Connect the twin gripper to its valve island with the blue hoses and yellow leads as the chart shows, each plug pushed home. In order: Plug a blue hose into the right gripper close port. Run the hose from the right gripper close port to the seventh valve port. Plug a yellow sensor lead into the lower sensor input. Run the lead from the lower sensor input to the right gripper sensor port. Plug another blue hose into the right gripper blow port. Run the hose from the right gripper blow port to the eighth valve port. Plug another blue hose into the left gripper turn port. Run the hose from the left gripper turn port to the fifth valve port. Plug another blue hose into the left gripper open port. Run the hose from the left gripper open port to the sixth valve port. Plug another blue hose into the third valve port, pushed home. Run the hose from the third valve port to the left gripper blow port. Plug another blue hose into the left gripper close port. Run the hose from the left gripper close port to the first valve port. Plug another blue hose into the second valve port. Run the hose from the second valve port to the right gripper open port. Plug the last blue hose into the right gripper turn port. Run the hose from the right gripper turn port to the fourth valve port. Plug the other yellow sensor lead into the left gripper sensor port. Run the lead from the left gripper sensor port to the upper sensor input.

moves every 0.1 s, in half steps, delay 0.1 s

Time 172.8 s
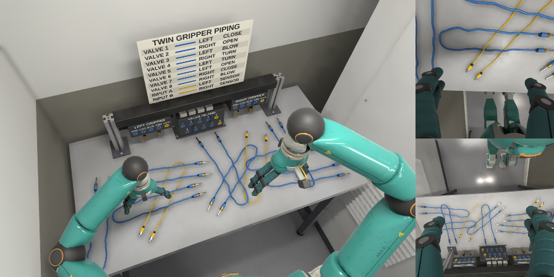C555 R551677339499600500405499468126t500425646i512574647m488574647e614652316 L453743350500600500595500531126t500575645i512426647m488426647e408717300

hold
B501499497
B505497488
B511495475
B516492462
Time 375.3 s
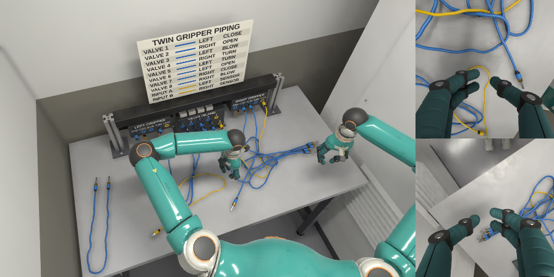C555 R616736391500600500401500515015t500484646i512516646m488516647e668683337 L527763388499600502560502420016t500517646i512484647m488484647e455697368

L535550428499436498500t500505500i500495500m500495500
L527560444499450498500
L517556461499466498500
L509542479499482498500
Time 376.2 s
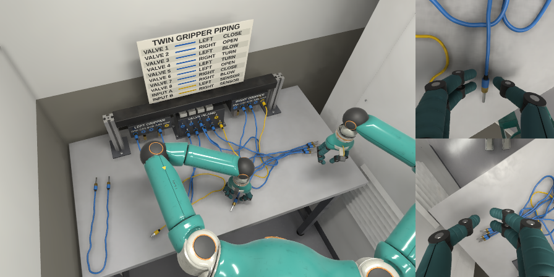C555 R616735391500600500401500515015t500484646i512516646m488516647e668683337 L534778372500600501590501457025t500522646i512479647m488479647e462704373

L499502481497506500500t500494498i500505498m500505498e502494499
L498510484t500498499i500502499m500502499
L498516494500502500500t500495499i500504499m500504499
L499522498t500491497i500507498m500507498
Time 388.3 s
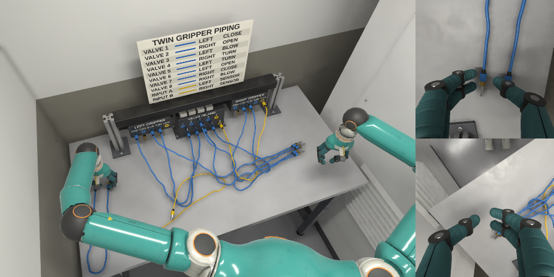C555 R616735391500600500401500515015t500484646i512516646m488516647e668683337 L402775382500600500402500482025t500522646i512479647m488479646e421692314

hold
hold
L502506506501504502500t500498500i500501500m500501500
L505514511501508502500t500494498i500504499m500504499
L504524509t500498500i500501500m500501500
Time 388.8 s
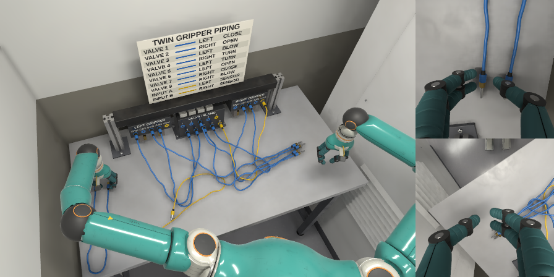C555 R616735391500600500401500515015t500484646i512516646m488516647e668683337 L402776382500600500401500484024t500521645i512480647m488480646e421693314

L502528503t500494498i500505499m500505499
L500526500t500499500i500501500m500501500
L499520498t500495498i500505499m500504499
Lt500503502i500499501m500499501
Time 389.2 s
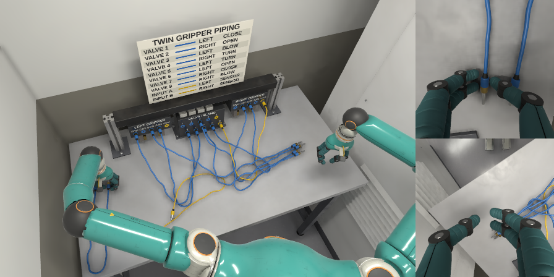C555 R616735391500600500401500515015t500484646i512516646m488516647e668682337 L403782383500600500401500485015t500516644i512484646m488483646e421694317

L500504500t500503501
Lt500499501i500501501m500501501
Lt500497501i500503501m500503501
hold
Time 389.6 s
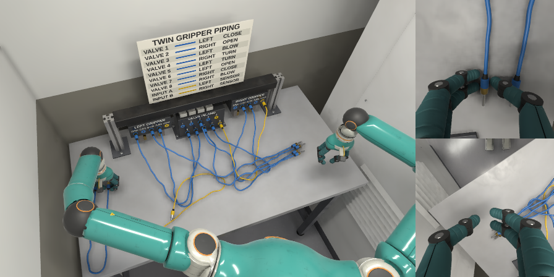C555 R616735391500600500401500515015t500484646i512516646m488516647e668682337 L403782383500600501401500485015t500517645i512485646m488484646e421694317

Lt500496500i500504500m500504500
Lt500495500i500505500m500505500
Lt500499500i500505500m500501500
Li500502500
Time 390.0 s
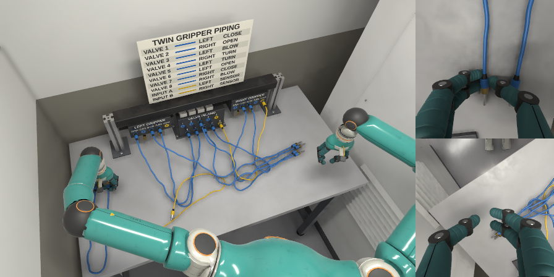C555 R616736391500600500401500515015t500484646i512516646m488516647e668683337 L403782383500600501401500485009t500514646i512489647m488487647e421694317

Lt500494498i500504499m500505499
Lt500488495i500507497m500508497
Lt500485494i500510496m500511496
hold
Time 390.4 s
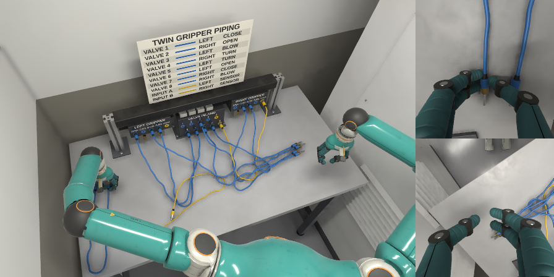C555 R616736391500600500401500515015t500484646i512516646m488516647e668683337 L403782383500600501401500485007t500513645i512490646m488488646e421694317

Lt500485494i500510496m500511496
Lt500485493i500511495m500512495
L500502500
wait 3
L501478502
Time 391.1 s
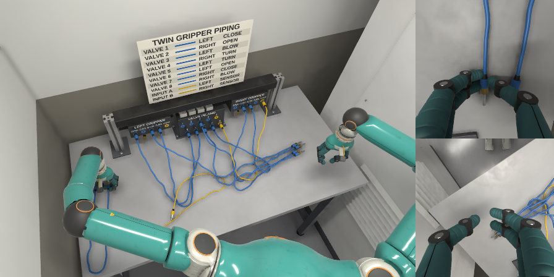C555 R616735391500600500401500515015t500484646i512516646m488516647e668683337 L403782383500600501401500485006t500512645i512490646m488488646e421694317

L505452504503502500500
L518430512520504503500
L537420521541506505500
L551420527551510506500e499490405
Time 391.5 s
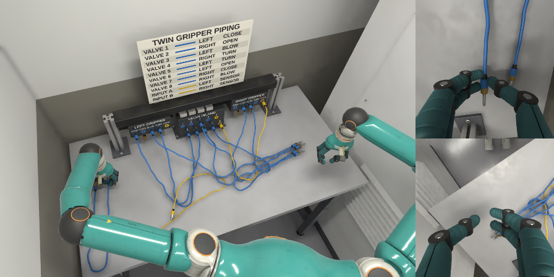C555 R616735391500600500401500515015t500484646i512516646m488516647e668683337 L406771385498599510401499487006t500512645i512490646m488488646e421692312

L560424529550512504500
L562430532548514502500
L565434532544514500500
L571446538527514500500
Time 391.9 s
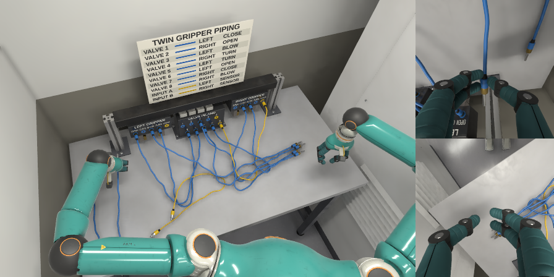C555 R616735391500600500401500515015t500484646i512516646m488516647e668683337 L420753393498587549400499497006t500512645i512490646m488488646e422690291

L577456546510516500500
L579468556502514499500
L576474562500512497500
L570478563499510498500
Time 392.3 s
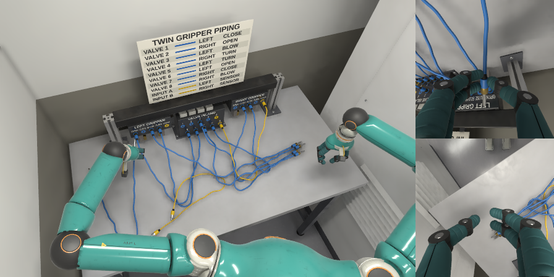C555 R616735391500600500401500515015t500484646i512516646m488516647e668683337 L435746403503585553400499506006t500512645i512490646m488488646e421690297

L562478566500508500500
L548484557
L530490542499500498500
L512502524489490498500
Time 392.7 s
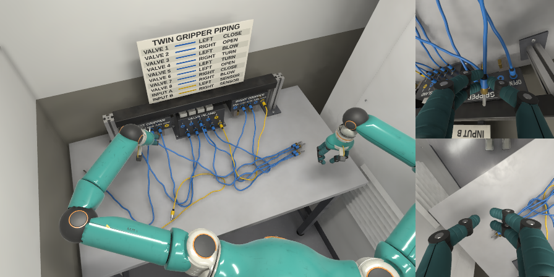C555 R616736391500600500401500515015t500484646i512516646m488516647e668683337 L447742415505585552401499511006t500512645i512490646m488488646e422690313

L497514510478480496500
L490524503469474498500
L487528499463472497500
L487532499462470495500
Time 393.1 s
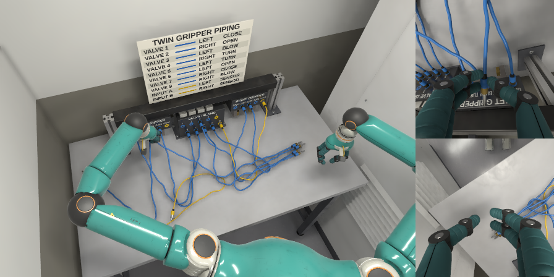C555 R616735391500600500401500515015t500484646i512516646m488516647e668683337 L446746417500594533400503493006t500512645i512490646m488488646e424692327

L487532502462468495500
L487528502460468496500e530508574
L490522503460470496500
L496510501476480497500
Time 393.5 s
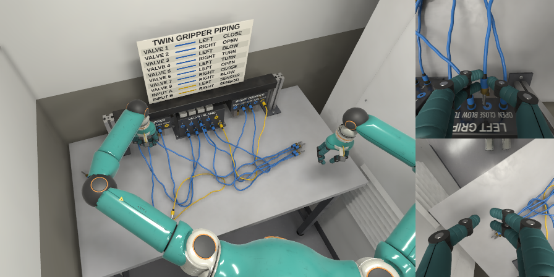C555 R616735391500600500401500515015t500484646i512516646m488516647e668683337 L443751417499600508404502472006t500512645i512490646m488488646e428694338

L499506498
hold
hold
L500500500498500501500
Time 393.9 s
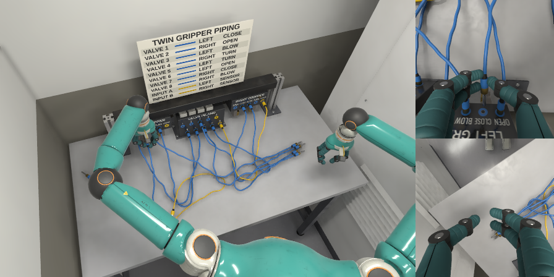C555 R616735391500600500401500515015t500484646i512516646m488516647e668683337 L443752416500600501406500466006t500512645i512490646m488488646e431695343

L498500504498502501500
L492498516497508500500
L489500523497512500500
L494504519
